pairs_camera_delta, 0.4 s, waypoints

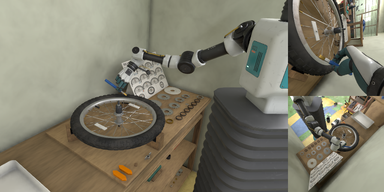R -155 -47 1255, -60 67 43, -15 44 -88, 8, tips 15 35 124, 23 58 125, 6 59 125, -10 43 56, -22 42 51. Base. Camera 1477, 4 -89 -45

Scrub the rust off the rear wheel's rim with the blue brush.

position x=+2 y=-1 z=+2 rotation rx=+0.1 ry=+0.0 rz=+0.0 grip=-8 thumb thumb_x=+4 thumb_y=+26 thumb_z=-11 index index_x=-2 index_y=-15 index_z=-6 middle middle_x=+0 middle_y=-11 middle_z=-5 ring ring_x=+0 ring_y=+0 ring_z=+0 little little_x=+1 little_y=-1 little_z=+1 | base forward=+0 left=+0 turn_left=+0.0
